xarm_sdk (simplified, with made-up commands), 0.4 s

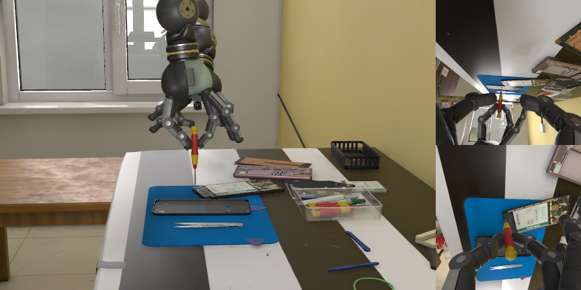R 330 93 798, 12 -10 -99, 98 16 10, 5, tips 0 -12 144, 23 78 145, 0 11 146, -23 78 145. L 348 270 788, 0 -71 -71, 100 0 0, 29, tips 0 24 129, 23 -102 129, 0 -23 131, -23 -103 129. Base. Camera 321 -1054 1051, 4 97 -22, 100 -4 0
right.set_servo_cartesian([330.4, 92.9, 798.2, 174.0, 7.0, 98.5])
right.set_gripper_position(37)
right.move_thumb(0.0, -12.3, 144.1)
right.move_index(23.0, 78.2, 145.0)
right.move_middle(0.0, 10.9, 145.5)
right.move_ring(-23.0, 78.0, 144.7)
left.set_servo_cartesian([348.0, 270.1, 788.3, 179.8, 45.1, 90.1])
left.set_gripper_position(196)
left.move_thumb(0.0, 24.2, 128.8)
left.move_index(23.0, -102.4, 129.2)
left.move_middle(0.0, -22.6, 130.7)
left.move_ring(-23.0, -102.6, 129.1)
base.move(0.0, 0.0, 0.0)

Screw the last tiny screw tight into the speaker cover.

right.set_servo_cartesian([329.8, 92.1, 796.6, 174.0, 7.0, 93.5])
right.set_gripper_position(0)
right.move_thumb(0.0, 6.1, 134.9)
right.move_index(23.0, 77.9, 145.1)
right.move_middle(0.0, -18.3, 129.4)
right.move_ring(-23.0, 78.3, 144.6)
left.set_servo_cartesian([348.1, 270.0, 788.2, 179.9, 45.1, 90.1])
left.move_thumb(0.0, 24.1, 128.8)
left.move_index(23.0, -101.6, 130.0)
left.move_middle(0.0, -22.7, 130.7)
left.move_ring(-23.0, -102.6, 129.2)
